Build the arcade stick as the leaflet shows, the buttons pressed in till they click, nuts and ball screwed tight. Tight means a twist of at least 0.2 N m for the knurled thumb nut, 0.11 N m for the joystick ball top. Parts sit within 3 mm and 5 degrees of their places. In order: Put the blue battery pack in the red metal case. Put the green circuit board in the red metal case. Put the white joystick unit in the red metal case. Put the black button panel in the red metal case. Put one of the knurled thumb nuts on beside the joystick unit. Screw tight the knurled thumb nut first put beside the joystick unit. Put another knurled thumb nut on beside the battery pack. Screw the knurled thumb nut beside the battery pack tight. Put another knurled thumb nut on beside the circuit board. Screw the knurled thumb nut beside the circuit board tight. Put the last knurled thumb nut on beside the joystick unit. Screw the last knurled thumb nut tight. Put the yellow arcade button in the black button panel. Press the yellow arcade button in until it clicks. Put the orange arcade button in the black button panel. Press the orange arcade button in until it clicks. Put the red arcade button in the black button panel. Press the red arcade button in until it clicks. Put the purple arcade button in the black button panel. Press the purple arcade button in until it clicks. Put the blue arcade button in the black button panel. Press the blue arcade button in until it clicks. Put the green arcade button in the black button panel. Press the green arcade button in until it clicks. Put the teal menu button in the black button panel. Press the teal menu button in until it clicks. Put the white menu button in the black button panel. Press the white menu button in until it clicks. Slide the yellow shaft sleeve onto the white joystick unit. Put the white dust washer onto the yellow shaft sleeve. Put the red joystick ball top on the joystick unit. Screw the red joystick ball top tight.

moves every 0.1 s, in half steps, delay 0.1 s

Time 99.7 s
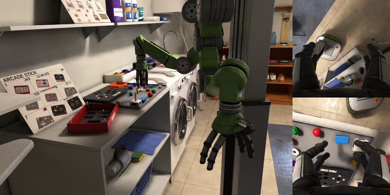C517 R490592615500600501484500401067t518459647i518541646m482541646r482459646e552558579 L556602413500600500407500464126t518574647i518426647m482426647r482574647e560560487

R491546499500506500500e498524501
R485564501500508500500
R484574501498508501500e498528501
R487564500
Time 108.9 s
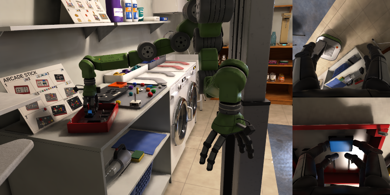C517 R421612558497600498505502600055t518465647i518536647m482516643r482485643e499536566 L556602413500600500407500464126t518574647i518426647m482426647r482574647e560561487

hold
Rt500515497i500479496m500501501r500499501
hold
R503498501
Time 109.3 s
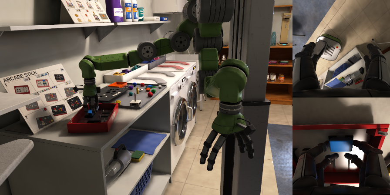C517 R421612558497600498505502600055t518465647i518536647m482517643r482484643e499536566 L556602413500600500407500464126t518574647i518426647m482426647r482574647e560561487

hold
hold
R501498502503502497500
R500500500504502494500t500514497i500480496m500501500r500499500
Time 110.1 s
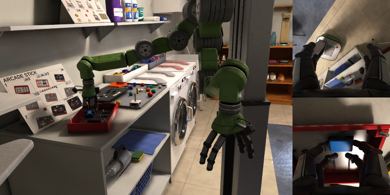C517 R421613558500600500506500600055t518465647i518536647m482518644r482483644e497534565 L556602413500600500407500464126t518574647i518426647m482426647r482574647e560561487

Rt500516497m500498500
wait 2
Rt500508499i500489498
Rt500499500i500499500m500501500r500499500
Ri500501500m500502500
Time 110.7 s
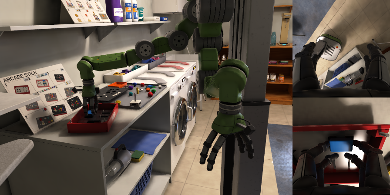C517 R421613558500600500506500600056t518465647i518536647m482516644r482485643e497534565 L556602413500600500407500464126t518574647i518426647m482426647r482574647e560561487

Rt500499500i500501500m500503500r500497500
Rt500498500i500502500m500503500r500497500
Rt500498500i500503500m500503500r500496500
Rt500493500i500508500m500515502r500485503
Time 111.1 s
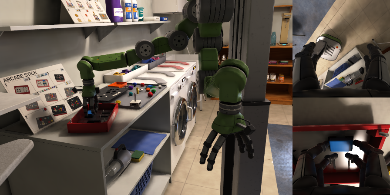C517 R421613558500600500506500600060t518462647i518538647m482519644r482482643e497534565 L556602413500600500407500464126t518574647i518426647m482426647r482574647e560561487

Rt500493499m500520502r500479503
Rt500497499i500503499m500518502r500482502
Rt500501499i500499499m500511501r500489501
R503492501t500502500i500497500
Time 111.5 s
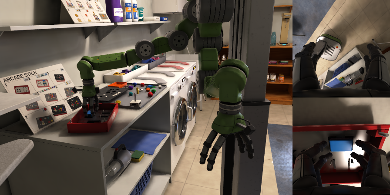C517 R421612558500600500506500600072t518456646i518544647m482538646r482462646e497534565 L556602413500600500407500464126t518574647i518426647m482426647r482574647e560561487

R503478501r500497500
R503468501i500499500
R503470501m500501500r500499500
R503478501
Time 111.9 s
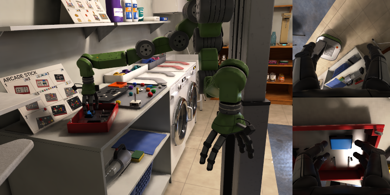C517 R421608558499600500506500600068t518458647i518542647m482541646r482458646e498533566 L556602413500600500407500464126t518574647i518426647m482426647r482574647e560561487

hold
hold
hold
hold
R508478512500506500500t500506500i500494500m500494500r500506500
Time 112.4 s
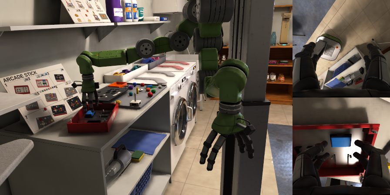C517 R421606558500600500506500600068t518458647i518542647m482542646r482458646e498532566 L556602413500600500407500464126t518574647i518426647m482426647r482574647e560561487

R518462528500514500500t500511500i500489500m500489500r500511500
R536474562500528500500t500512500i500488500m500488500r500512500
R554492594499544498500t500512500i500488500m500488500r500512500
R562500612499554498500t500512500i500488500m500488500r500512500
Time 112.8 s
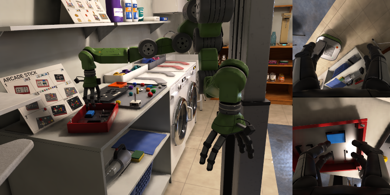C517 R428601570499600500526500597043t518471647i518530647m482529646r482470646e505536571 L556602413500600500407500464126t518574647i518426647m482426647r482574647e560561487

R563502616500556500500t500504499i500494499m500495499r500505499e554520545 Le500502500
R563504616499556498500t500513496i500481494m500481494r500519494
R565504613501556497500t500502500i500497500m500497500r500503500
R565504615501556497500t500507499i500491498m500491498r500509498
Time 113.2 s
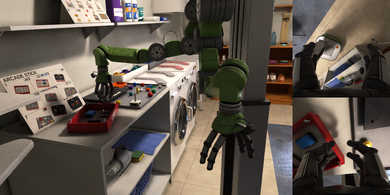C517 R439602592499600499559501581017t518483645i518516644m482516644r482484644e517540581 L556602413500600500407500464126t518574647i518426647m482426647r482574647e560561487

R563502614501556497500t500496502i500504503m500505503r500495503
R563500616502556499500i500505502m500505502
R565502615502556499500r500495502
R565502613501556497500
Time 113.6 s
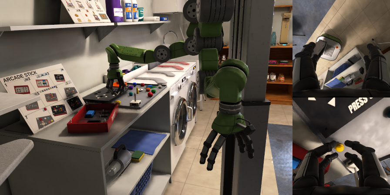C517 R453602617499600500587501550023t518480646i518519646m482519646r482481646e525543589 L556602413500600500407500464126t518574647i518426647m482426647r482574647e560561487

R563502614501556497500i500501500
R563502614502556499500
R562500612502556499500
R564500611502554499500
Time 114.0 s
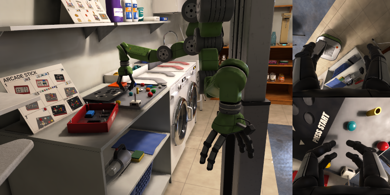C517 R466603641500600500600500509025t518480647i518520647m482520646r482480646e529544598 L556602413500600500407500464126t518574647i518426647m482426647r482574647e560561487

R564500611502554499500
R564502611500556500500
R562500612502556499500e503498533 Le501490502
R562500612502554499500e504480566 Le501492502
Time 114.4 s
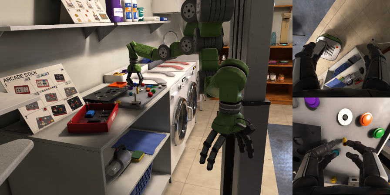C517 R479603666500600499595500468025t518480647i518520647m482520646r482480646e531543610 L556602413500600500407500464126t518574647i518426647m482426647r482574647e560560487

R562500612500554500500
R560498606502552499500
R555498597502548499500
R543498574502538499500
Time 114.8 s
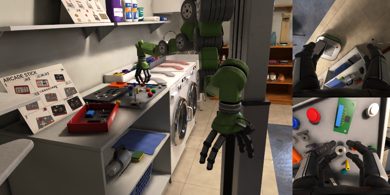C517 R492604690500600499575499433025t518480647i518520647m482521646r482480646e532536626 L556602413500600500407500464126t518574647i518426647m482426647r482574647e560560487

R530496549503526501500
R514496523503514501500
hold
R501498497502500499500
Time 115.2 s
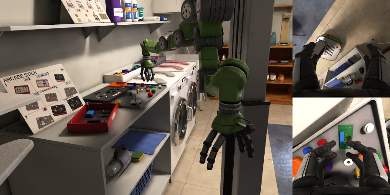C517 R498604700500600499562499422025t518480647i518520647m482521646r482480646e532533632 L556602413500600500407500464126t518574647i518426647m482426647r482574647e560560487

hold
hold
hold
hold
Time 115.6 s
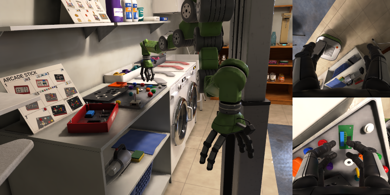C517 R498604700500600500562500422025t518480647i518520647m482521646r482480646e532533631 L556602413500600500407500464126t518574647i518426647m482426647r482574647e560560487

R501498497
R500498494
hold
hold
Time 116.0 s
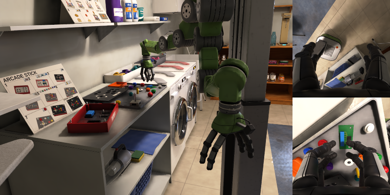C517 R497604699500600500562500422025t518480647i518520647m482521646r482480646e532533631 L556602413500600500407500464126t518574647i518426647m482426647r482574647e560560487

hold
hold
R510514503
R517530507
R519540506
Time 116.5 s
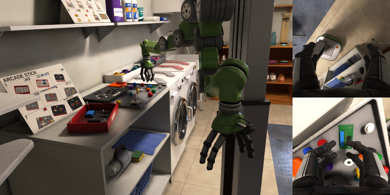C517 R498606700500600500562499422025t518480647i518520647m482521646r482480646e533534632 L556602413500600500407500464126t518574647i518426647m482426647r482574647e560560487

R514542504
R509536501
R504524499
R501510497
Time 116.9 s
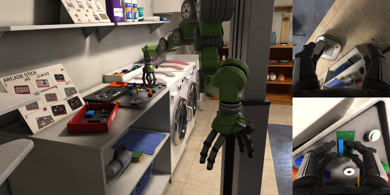C517 R501615701500600499562499422025t518480647i518520647m482521646r482480646e533535633 L556602413500600500407500464126t518574647i518426647m482426647r482574647e560560487

hold
hold
hold
hold
Rt500505500i500495500m500495500r500505500
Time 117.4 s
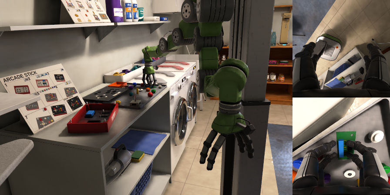C517 R501616701500600500562500422025t518480647i518520646m482521646r482480646e533535633 L556602413500600500407500464126t518574647i518426647m482426647r482574647e560560487

hold
Rt500505500i500495500m500495500r500505500
Rt500505500i500495500m500495500r500505500
Rt500505500i500495500m500495500r500505500
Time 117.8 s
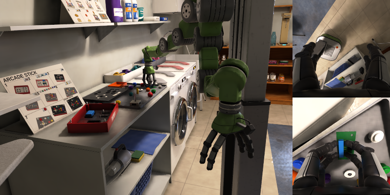C517 R501616701500600500562500422013t518486647i518515647m482515647r482486647e533535633 L556602413500600500407500464126t518574647i518426647m482426647r482574647e560560487

Rt500504500i500495500m500495500r500505500
Rt500505498i500492497m500492497r500508497
Rt500515492i500478489m500478489r500522489
R501486497t500522488i500469482m500470482r500531482
R501458496t500519490i500473485m500473485r500527484
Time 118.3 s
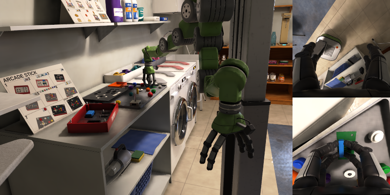C517 R501615701500600500562500422007t518489646i518512646m482512646r482489646e533535633 L556602413500600500407500464126t518574647i518426647m482426647r482574647e560560487

R490442472500510500500r500526485
R473448429500532500500
R461462395500550500500i500472485m500473485r500527485
R454476378500558500500
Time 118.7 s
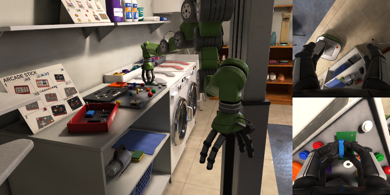C517 R497605691500600501549501413007t518489646i518512646m482512646r482489646e534541621 L556602413500600500407500464126t518574647i518426647m482426647r482574647e560560487

R452488375497560499500
R452492375496560499500
R450490375498560501500
R450490375498560501500
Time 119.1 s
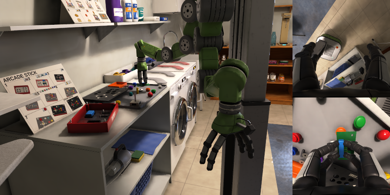C517 R486602665500600501507501400007t518489646i518512646m482512646r482489646e535549603 L556602413500600500407500464126t518574647i518426647m482426647r482574647e560560487

R452490375496560499500
R452490373496560499500
R450490373498560501500
R450490375498560501500
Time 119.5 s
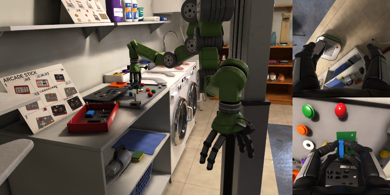C517 R475600638500600501463501407007t518489646i518512646m482512646r482489646e536554591 L556602413500600500407500464126t518574647i518426647m482426647r482574647e560560487

R452490375498560501500
R452490373498560501500
R450488375496560501500
R450488375496560501500
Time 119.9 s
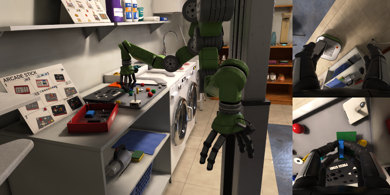C517 R465598611500600501426501432007t518489646i518512646m482512646r482489646e533556582 L556602413500600500407500464126t518574647i518426647m482426647r482574647e560560487

R451490377498560501500
R452490375498560501500
R452490375498560501500
R453492377498560501500
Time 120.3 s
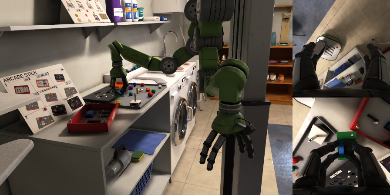C517 R454596585500600501404500471007t518489646i518512646m482512646r482489646e526557575 L556602413500600500407500464126t518574647i518426647m482426647r482574647e560560487

R456510384498552501500
R460540397499536503500
R471556423499518503500
R483552451
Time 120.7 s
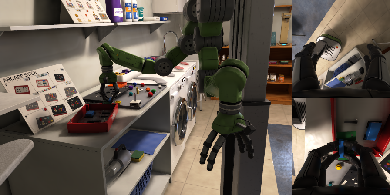C517 R445601561501600502400501503007t518489646i518512646m482512646r482489646e518558567 L556602413500600500407500464126t518574647i518426647m482426647r482574647e560560487

R491536474497502503500
R499516490
hold
hold
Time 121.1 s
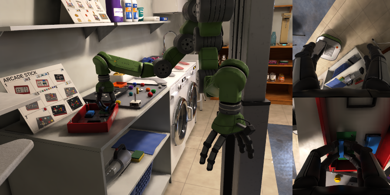C517 R443608556500600501400500505007t518489646i518512646m482512646r482489646e518559566 L556602413500600500407500464126t518574647i518426647m482426647r482574647e560560487

hold
hold
hold
hold
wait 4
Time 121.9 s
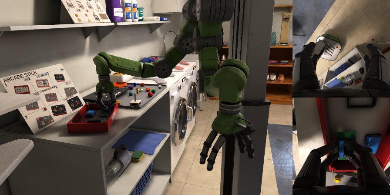C517 R443608556500600500400500505007t518489646i518512646m482512646r482489646e518559566 L556602413500600500407500464126t518574647i518426647m482426647r482574647e560560487

R501500504
hold
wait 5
R503500501499500498500
R500500500500502494500
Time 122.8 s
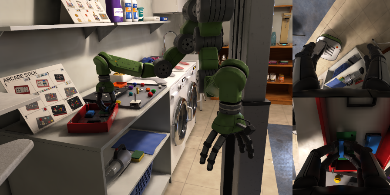C517 R443608557500600500400500505007t518489646i518512646m482512646r482489646e518559566 L556602413500600500407500464126t518574647i518426647m482426647r482574647e560560487

R497502499499502492500
R496502499499502490500
R496502501499502490500
R498502501499500492500
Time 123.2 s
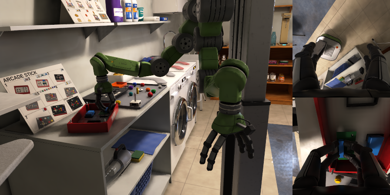C517 R442609556508600500401508507007t518489646i518512646m482512646r482489646e513556566 L556602413500600500407500464126t518574647i518426647m482426647r482574647e560560487

R500506500499500492500
R500508500499500492500
R501508502499500492500
R501508502
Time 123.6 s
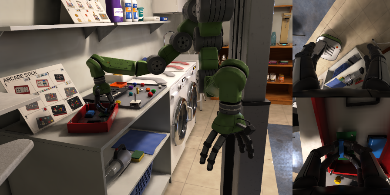C517 R441610556514599499401514506007t518489646i518512646m482512646r482489646e509553566 L556602413500600500407500464126t518574647i518426647m482426647r482574647e560560487

R503506501
hold
hold
Rt500515493i500478489m500479490r500521490
Rt500505498i500492497m500492497r500507497
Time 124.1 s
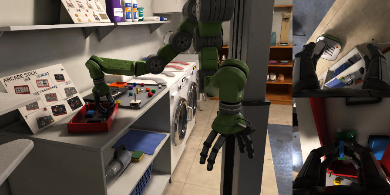C517 R441611556514599499401514506007t518489646i518512646m482512646r482489646e509553566 L556602413500600500407500464126t518574647i518426647m482426647r482574647e560560487

Rt500499500i500501500m500501500r500499500
Rt500499500i500501500m500501500r500499500
Rt500499500i500502500m500501500r500499500
Rt500498500i500502500m500502500r500498500
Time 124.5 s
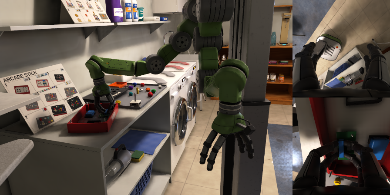C517 R441611556514599499401514506011t518487647i518514646m482514646r482487646e509553566 L556602413500600500407500464126t518574647i518426647m482426647r482574647e560560487

Ri500502500
hold
Rt500499500m500501500r500498500
Rt500498500i500501500m500501500
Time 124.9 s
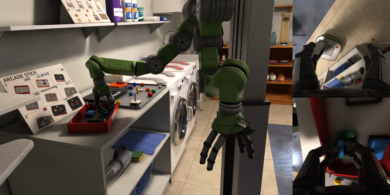C517 R441611556514599499401514507016t518484647i518516646m482516646r482484646e509553566 L556602413500600500407500464126t518574647i518426647m482426647r482574647e560560487

R502496499m500501500r500498500
R502484499i500501500
R503472501
R503470501
R503474501
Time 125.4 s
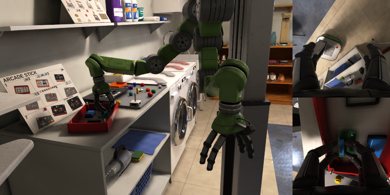C517 R441607556514599499401514507018t518483647i518517646m482517646r482483646e509553566 L556602413500600500407500464126t518574647i518426647m482426647r482574647e560560487

R500482500
hold
hold
R503500501
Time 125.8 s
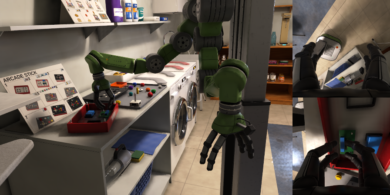C517 R441605556514599499401514507018t518483647i518517646m482517646r482483646e508552566 L556602413500600500407500464126t518574647i518426647m482426647r482574647e560560487

R506496504500496500500t500497500i500503500m500503500r500497500
R517484518499482503500t500491500i500509500m500509500r500491500
R531472536497464503500t500487500i500514500m500514500r500486500
R549458555495444504500t500484500i500517500m500517500r500483500
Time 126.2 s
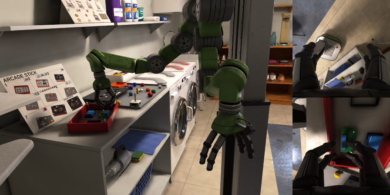C517 R444602560513599500401513493035t518474647i518525647m482524646r482475647e512553567 L556602413500600500407500464126t518574647i518426647m482426647r482574647e560560487

R562444569493428505500t500486500i500515500m500516500r500485500
R569438578493420505500
R570438579495416504500
R570440579496414506500m500502500
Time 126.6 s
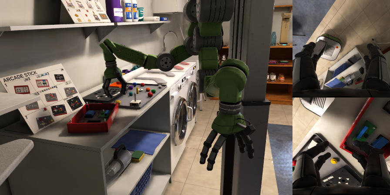C517 R458589576507600501421506440062t518461647i518539647m482539646r482461647e527549573 L556602413500600500407500464126t518574647i518426647m482426647r482574647e560560487

R567446578496416508500t500499500
R564474573498426507500
R559512566498438505500
R546558552499462503500
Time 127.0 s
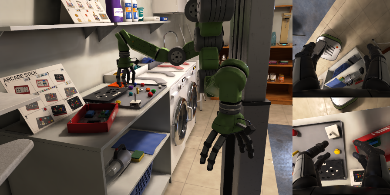C517 R472585593499600499467499405064t518460647i518539647m482540646r482460647e542546576 L557602413500600500407500464126t518574647i518426647m482426647r482574647e560560487

R530588536
R518582521
R511558513
R506530506
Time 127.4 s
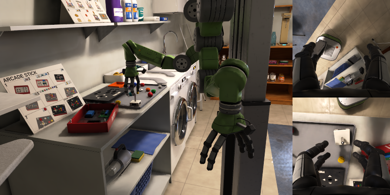C517 R476600597500600500470500405064t518460647i518539647m482540646r482460647e547556577 L556602413500600500407500464126t518574647i518426647m482426647r482574647e560560487

hold
hold
hold
hold
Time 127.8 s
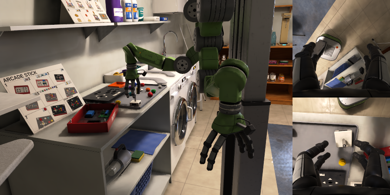C517 R476601597500600500470500405064t518460647i518539647m482540646r482460647e548557576 L556602413500600500407500464126t518574647i518426647m482426647r482574647e560560487

hold
R511516488500492500500
R520532478500486500500
R516540484500490500500
R508540493
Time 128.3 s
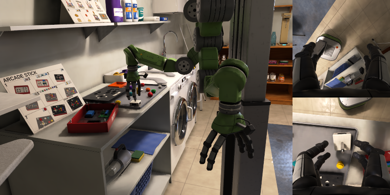C517 R478606595500600500476500403064t518460647i518539647m482540646r482460647e551559575 L556602413500600500407500464126t518574647i518426647m482426647r482574647e560560487

R504526499
hold
hold
hold
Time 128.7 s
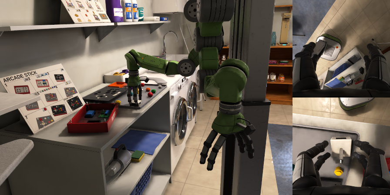C517 R478610594500600500476500403064t518460647i518539647m482540646r482460647e552560575 L556602413500600500407500464126t518574647i518426647m482426647r482574647e560560487

hold
R502504499
R500508500
R500508500
R502508499
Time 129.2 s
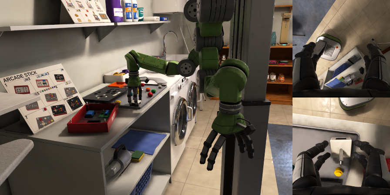C517 R478612594500600500476500403064t518460647i518539647m482540646r482460647e552561575 L556602413500600500407500464126t518574647i518426647m482426647r482574647e560560487

R502510499
R502508499
R502506499
hold
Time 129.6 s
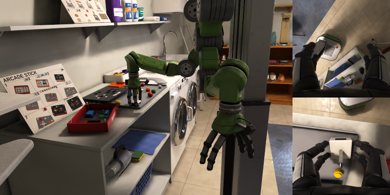C517 R478613594500600500476500403064t518460647i518539647m482540646r482460647e552561575 L557602413500600500407500464126t518574647i518426647m482426647r482574647e560560487

Rm500501501
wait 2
Rt500505500i500495500m500495501r500505500
hold
Rt500505500i500495500r500505500
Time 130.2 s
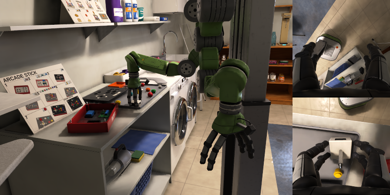C517 R478613594499600499476499403059t518463647i518537647m482539646r482462647e552561575 L557602413500600500407500464126t518574647i518426647m482426647r482574647e560560487

Rt500505500i500495500m500495500r500505500
Ri500499500
Rt500499500m500495500r500499500
Rt500499500r500499500
